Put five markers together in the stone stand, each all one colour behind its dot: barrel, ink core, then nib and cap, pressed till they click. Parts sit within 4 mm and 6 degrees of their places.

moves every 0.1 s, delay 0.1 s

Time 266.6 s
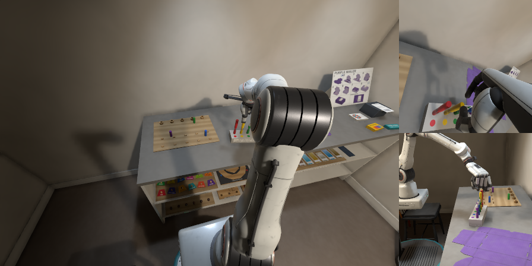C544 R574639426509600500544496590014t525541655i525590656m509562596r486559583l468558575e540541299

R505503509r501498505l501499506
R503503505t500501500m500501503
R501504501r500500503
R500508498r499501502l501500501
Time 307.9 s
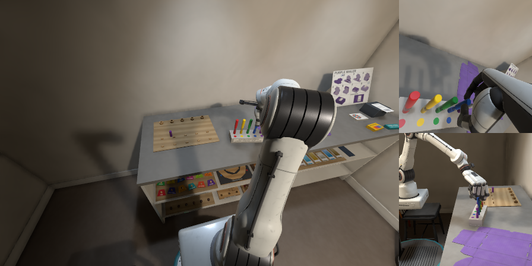C544 R595647426510599501545495589004t524547654i526583657m509562594r486558583l469558576e546544304

Rt500493501i499508500m500500502r500500502l501500501
R500499499t500494500i499508499m500500507r500499506l500500502
Rt500496500i499506500m500500509l500500504
Rt500499500m500500508r499500506l500500504
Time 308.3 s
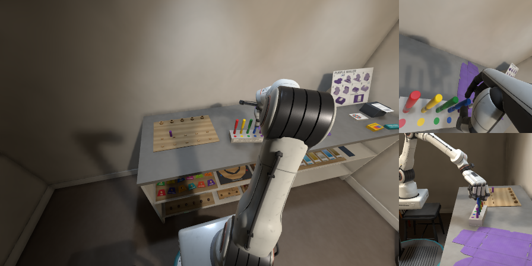C544 R595647425510599501544495589014t524541654i525591656m509561598r487557587l469557577e546544304

R500497499m500500505r499501504
R500487499t500496500i499504500r500500503l500500502
R499475499r500500503l500500502
R494465499l500499502
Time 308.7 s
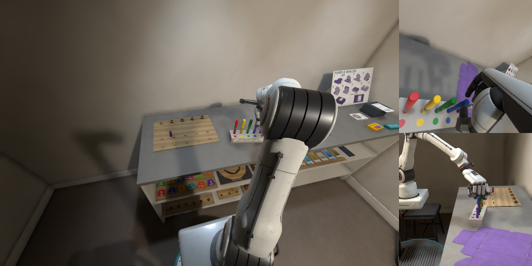C544 R595643425510599501545495589017t524539654i524594657m509561605r486557592l469557581e546544303

R486464499m500500501
R470476500500499500500i500501500l501499501
R456493501499498500500l501499501
R449505501499498500500
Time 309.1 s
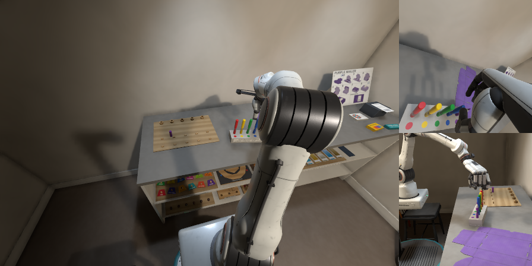C544 R586632426510599501544494590021t524536654i524596657m509561605r486557594l469556583e543541298

R448510500499498501500l501499501
R449511500
R449512500500498501500
R448511501500498501500
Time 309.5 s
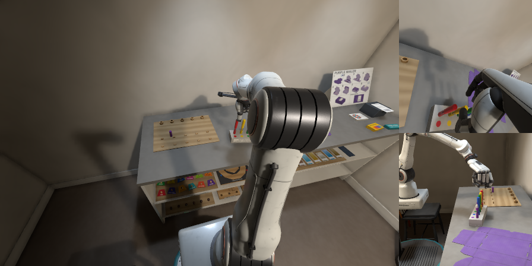C544 R564636426510599500542495591021t524536654i524597657m509561606r486557594l470555584e537540297

R449511501499498501500
R449512500499497501500
R448512500
R448512500500498501500
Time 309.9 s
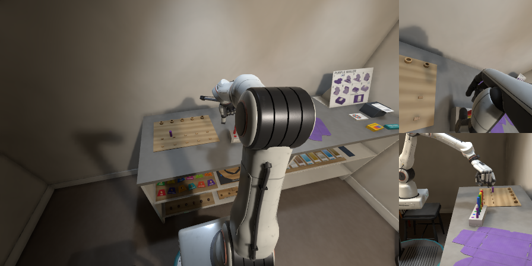C544 R541641427510600500538496592021t524536654i524597657m509561606r486557594l470555584e533540298

R449511501500497501500
R448512501499497501500
R448511500499498501500
R449511500500498501500
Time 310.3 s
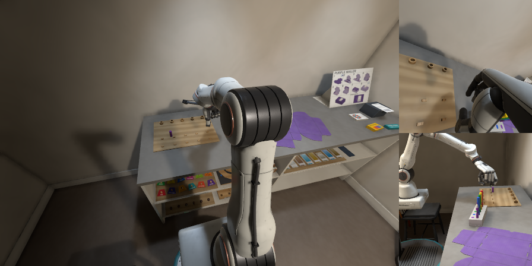C544 R519647428510600499536497593021t524536654i524597657m509561606r486557594l470555584e527542302

R449511500500498501500
R448512501499497501500
R449511501
R450511501500498501500
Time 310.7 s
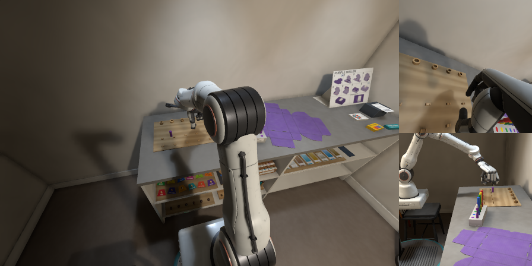C544 R496652428510600499533498594021t524536654i524597657m509561606r486557594l470555584e519546307

R449511500500498501500
R449511501500498501500
R449511501500498501500
R450511501500498501500
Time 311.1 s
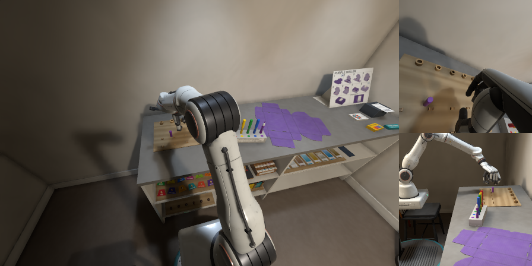C544 R474657429509600499530498595021t524536654i524597657m509561606r486557594l470555584e510551313

R452512500
R465514500500499501500
R480515500
R493510500
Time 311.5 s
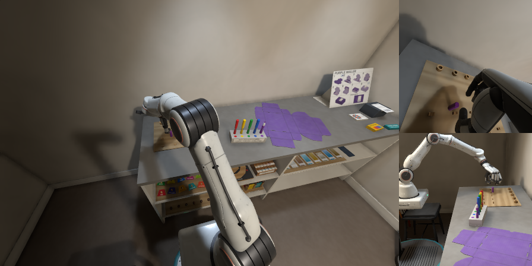C544 R456663429509600498529499596021t524536654i524597657m509561606r486557594l470555584e500559318

R498504500
hold
hold
hold
hold
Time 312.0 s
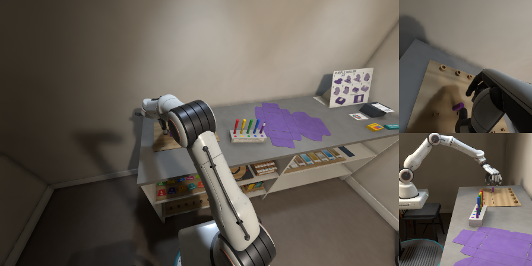C544 R454666429509600498529499596021t524536654i524597657m509561606r486557594l470555584e498561319

hold
R503499499
hold
hold
hold
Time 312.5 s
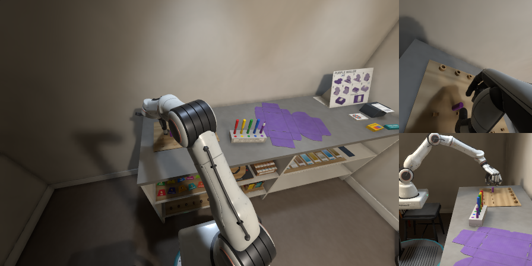C544 R455666429509600498529499596021t524536654i524597657m509561606r486557594l470555584e499560319

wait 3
R501504499t500505500i500495500
R501510499500500501500
R501514499i500495500
R501513499i501495500
R501510499t500501500i501495500
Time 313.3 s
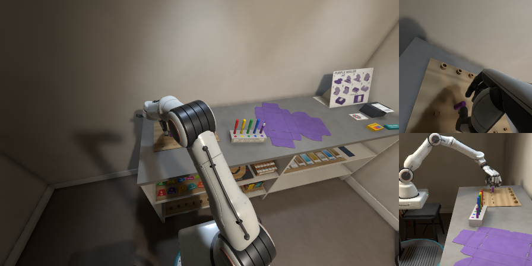C544 R455670429508600498529499596015t524541654i524592657m509561606r486557594l470555584e498562320

R501507499t500502501i501495500
Rt500503501i500495500
Rt500504500i500495500
Rt500504500i500495500
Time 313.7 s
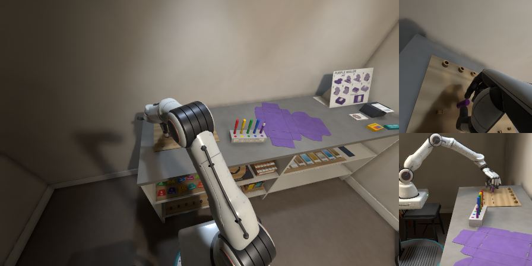C544 R455673429508600498529499596010t524543655i525587657m509561606r486557594l470555584e498563321

Rt500504500i501495500
Rt500504500i501494500
Rt500499499i500499499
Rt500501498i500498498m500501499r500500498l500500499
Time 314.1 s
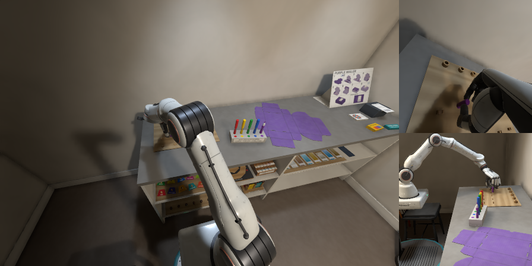C544 R455673429508600498529499596003t524547655i526582658m509561605r486557594l470555584e498563321

R501500499t501504497i501496497m500500496r500500496l500500497
R501499499t501506497i501495497m500499495r500500496l501500496
R501493500m500500495r500500496l501501496
R501485500t501506499i501494498m500500495r500500496l501501496
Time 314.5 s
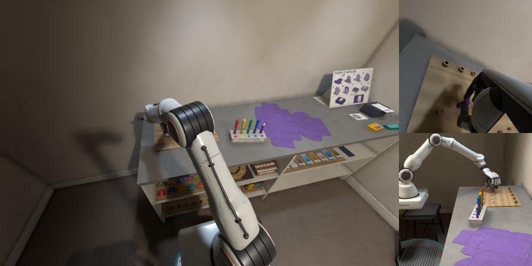C544 R455673429508600498529499596003t524547654i526581656m509561602r486557591l470555582e498563321

R501477499m500500495r500500496l501501496
R501472499m500500496r500501496
R501472499m500500496r500501496l500501497
R501475500m500500496r500501496l500501497
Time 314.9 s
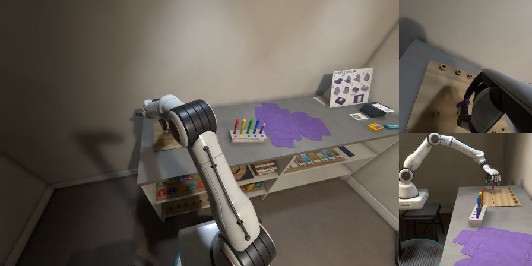C544 R455665429508600499529499596002t525547654i526580657m509561596r486557586l470557577e499560318

R501485500m500500496r500501496l500501497
hold
R502499499m500501497r499502498l500501498
hold
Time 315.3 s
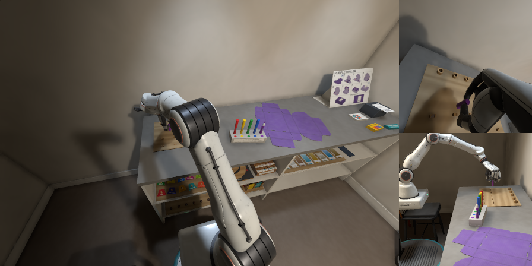C544 R455658429508600498529499596002t525547654i526580657m509562591r486558582l470558574e500558317

R503498499m500502498r499502498l500501499
R513496498
R525493497
R540488496
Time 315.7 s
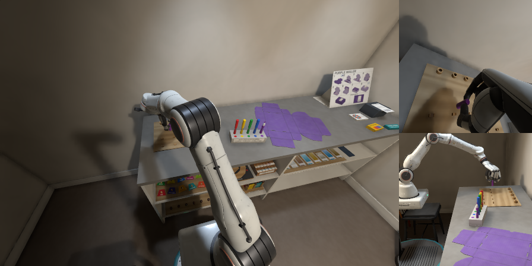C544 R457658429508600498528499596003t525547654i526580657m509563589r486560580l469559572e501557316

R549486495500501500500
R554485494500502500500
R554486494
R555486494500502500500
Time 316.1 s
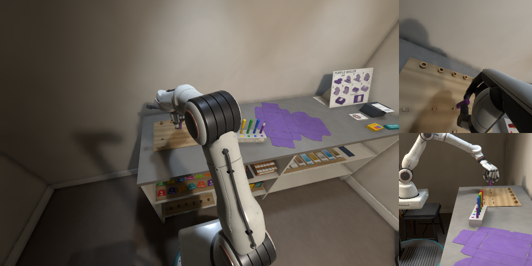C544 R476653427507600499530499595003t525547654i526580657m509564589r486560580l469559572e511549310

R554486494
R554485494500502499500
R553485494500502499500
R554485494500502499500
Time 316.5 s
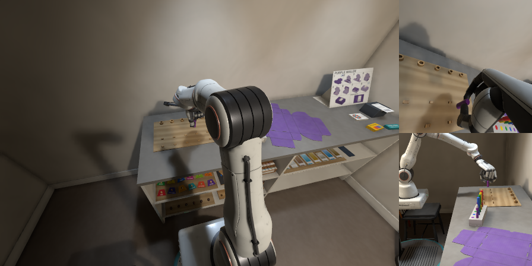C544 R499647425507600499532499595003t525547654i526580657m509564589r486560580l469559572e521543303

R554485494500502499500
R554485494501503499500
R553486494501503499500
R554485494
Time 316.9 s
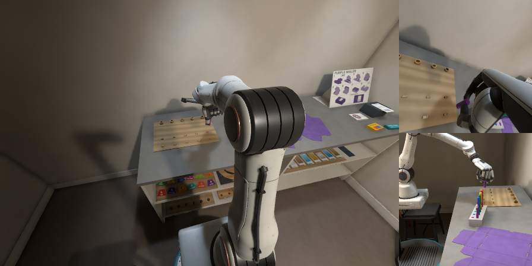C544 R522641423507600500535498594003t525547654i526580657m509564589r486560580l469559572e528540295

R553485494500502499500
R554485494500503499500
R554486494500503499500
R554485495
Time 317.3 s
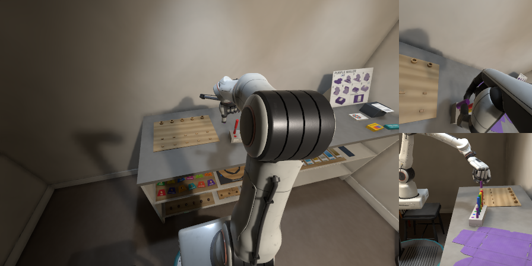C544 R545635420508600500538498593003t525547654i526580657m509564589r486560580l469559572e533538290

R554485494501502499500
R554485494501502499500
R553486494500502499500
R553486494500502499500
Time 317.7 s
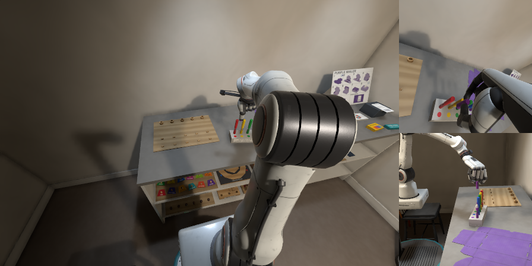C544 R569629418508600500540497592003t525547654i526580657m509564589r486560580l469559572e537537288

R553487495500502499500
R552492499501502499500
R549500505501502499500
R541510513500502499500
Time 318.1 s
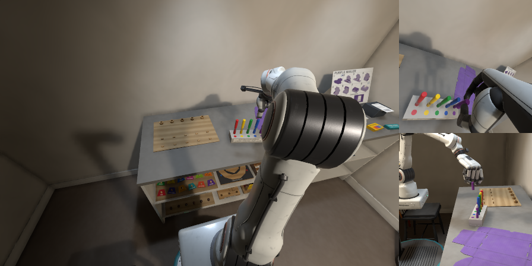C544 R591624417508600500542496591003t525547654i526580657m509564589r486560580l469559572e542538290

R531518518
R520522519
R511519516
R504511509
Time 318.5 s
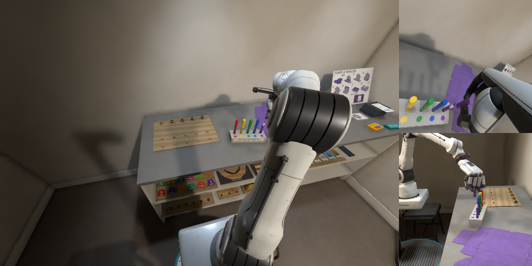C544 R606631423508600499544497590003t525547654i526580657m509564589r486560580l469559572e549543301

R500504503
hold
R499499500501501499500
hold
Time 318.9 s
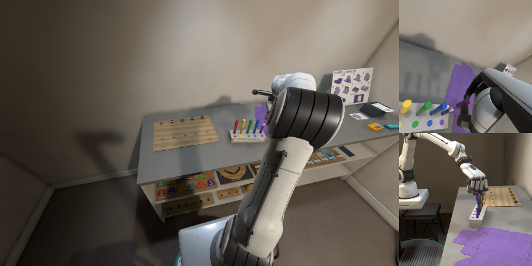C544 R607634426509600500544496590003t525547654i526580657m509564589r486560580l469559572e550544303

hold
hold
hold
R498499498
R497499498
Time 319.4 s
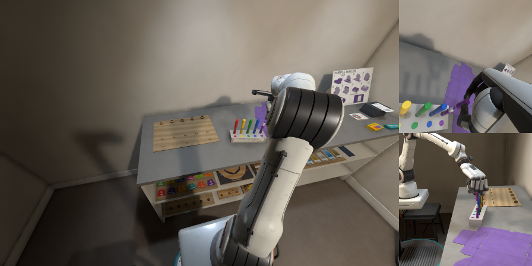C544 R607634426509600500545496589003t525547654i526580657m509564589r486560580l469559572e550544303

hold
hold
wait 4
R499501498
R498504498501500499500
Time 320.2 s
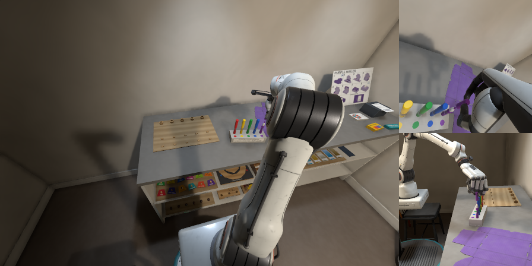C544 R607634426509600500545496589003t525547654i526580657m509564589r486560580l469559572e550544303

R499505498
R499505498
R500508498
R499511499
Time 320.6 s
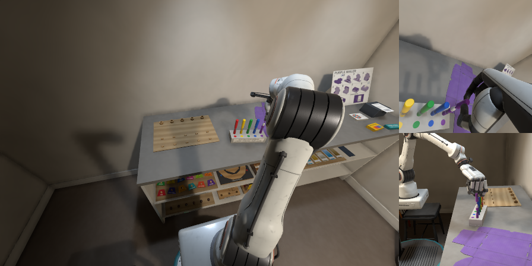C544 R607636426510599501545495589003t525547654i526580657m509564589r486560580l469559572e549544303

R499513499
R500512499
R500511499
R500509499
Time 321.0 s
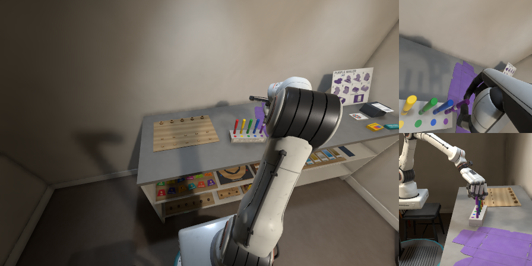C544 R606642426510599501545495589003t525547654i526580657m509564589r486560580l469559572e550545304

R499506499
R499504499
hold
hold
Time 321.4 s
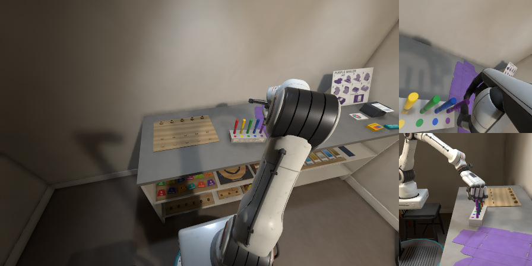C544 R606645426510599501545495589003t525547654i526580657m509564589r486560580l469559572e550545305

hold
R500498499t501504499i500496498r500501499
Rt500501499i500498499
R500497499t500499500i500501500r500499500
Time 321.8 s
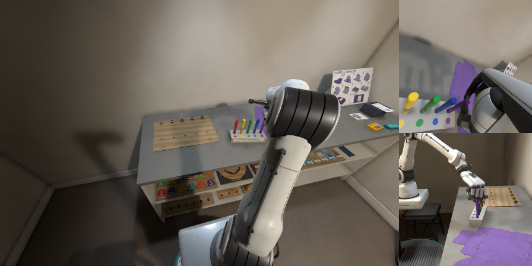C544 R606645426510599501545495589003t525547655i526580657m509564589r486560580l469559572e550545305

R500497499t500499500r500499500
R499492499t500498500i500502500
R498487499t500498500i500502500
R498484499t500494500i499508499m500499503r500500502l500499502
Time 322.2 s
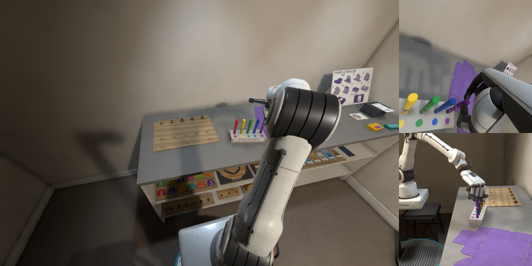C544 R606643426510599501545495589006t525545655i526582657m509564589r486560580l469559572e550545305

R499486500t500495500i499508500m500499508r500499502
R502491505t500498500i499506500m500497510r500498508l501497507
R504496509t500501500m500498510l501498505
R506501510t500502500m500500508
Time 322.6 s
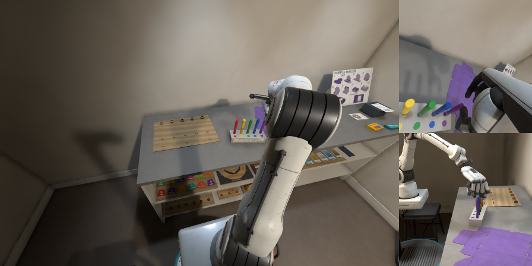C544 R607639428510599501544495589014t525541655i525590657m509561598r486558585l469557577e550545304

R505502509m499501506r500500503l501498504
R503503505r500500503l501498504
R500504501r500500503
R499508498m500500501r500500503l500500502
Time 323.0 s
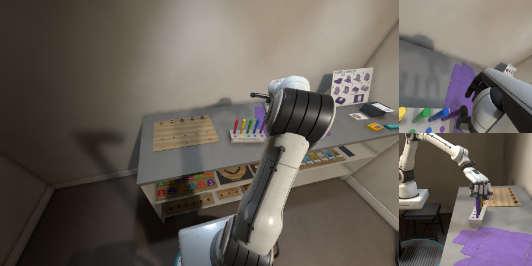C544 R609640431510599501545495589012t525542655i525591657m508562605r486557590l470554582e552547308

R499511497r500500503l500501502
R500513497
R500516497
R500518497t500496504
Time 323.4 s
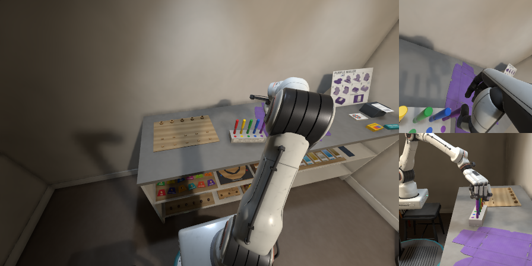C544 R609642431510599501544494589008t524547651i525591657m509561605r486557593l470555584e552547309

R499519497
R500519497t501492507
R500518497t501490509
R500512498t501489510
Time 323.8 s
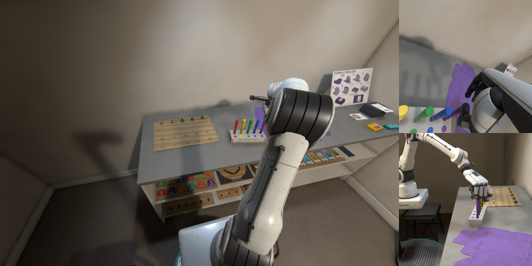C544 R609643431510599501544494589006t524549649i525591657m509561605r486557593l470555584e552548310

R500504499t501488510
R501497499t501487509
R500493498
R498493495t500493505
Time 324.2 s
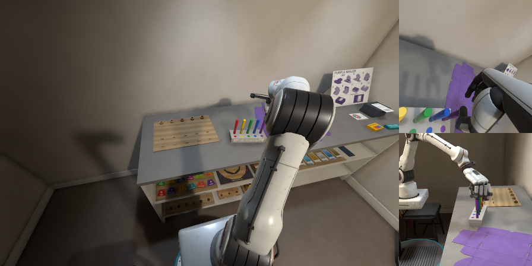C544 R609640431510600500545495589015t525540657i525591657m509561605r486557593l470555584e552547309

R495494491t500496502
R494496487t499500500
R494499487t500504497
R496505491t500507495
